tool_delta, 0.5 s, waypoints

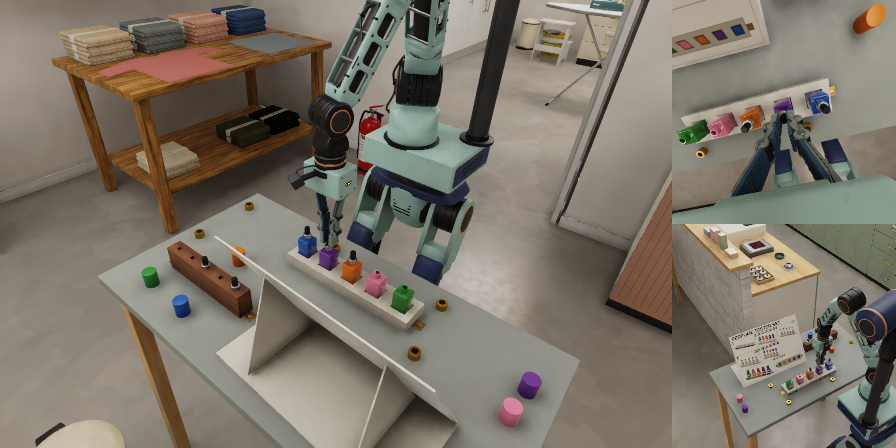R -2 588 780, 0 100 0, -77 0 64, 11. Base. Camera 701, 1 58 81, 100 -2 0

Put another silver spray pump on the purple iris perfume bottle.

R500500512500500500489
